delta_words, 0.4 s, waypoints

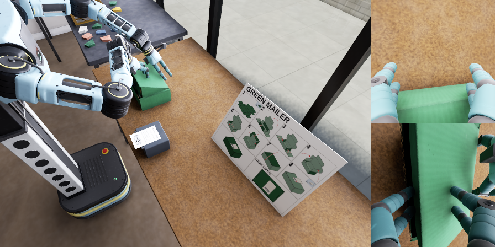R -236 727 850, 20 94 26, 85 -30 43, 54, tips 18 -36 130, 19 35 131, -19 39 131, -19 -38 131. L -124 775 965, 45 89 3, 37 -16 -91, 112, tips 18 66 131, 19 -66 131, -19 -66 131, -19 66 131. Base. Camera 1629, 0 79 61, 100 1 0

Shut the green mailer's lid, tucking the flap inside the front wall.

R left 4 down 7 near 2 tipnear 2 tipleft 5 open 3t500499500i500501500m500497500r500501499 L right 0i500500500m500501500r500500501 B500500500
